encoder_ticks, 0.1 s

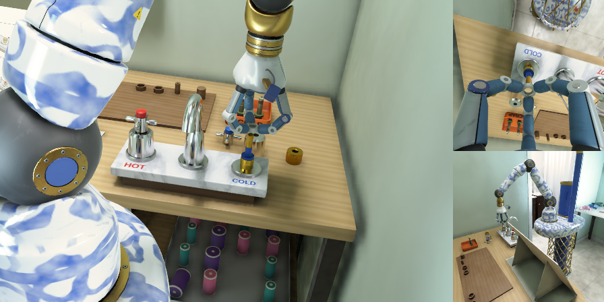R joints 44 26 21 110 -12 46 -91, 444 -194 981, 1 0 -100, 26 96 0, 20, tips 0 -18 132, 15 9 132, -15 9 132. Torso joints 582. Base. Camera -282 -191 1372, 85 4 -52, 11 -99 10
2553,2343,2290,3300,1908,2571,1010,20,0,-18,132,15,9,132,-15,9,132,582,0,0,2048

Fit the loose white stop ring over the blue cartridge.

2552,2351,2289,3301,1906,2565,1011,5,0,-16,131,12,7,130,-12,7,130,582,0,0,2048
